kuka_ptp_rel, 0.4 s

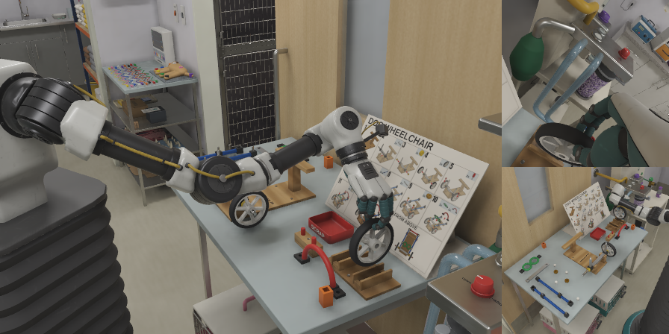R joints 41 39 54 -9 -102 89, 417 -661 170, 0 0 -100, -48 -88 0, 15, tips 15 31 124, 23 61 125, 7 61 125, -10 42 56, -22 41 51. Torso joints 436. Base. Camera -473 -964 734, 74 52 -42, 56 -83 -5

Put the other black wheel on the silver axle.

PTP_REL {A1 -6.55, A2 -1.28, A3 13.54, A4 0.98, A5 -0.30, A6 -8.89}
GRIP(0.2)
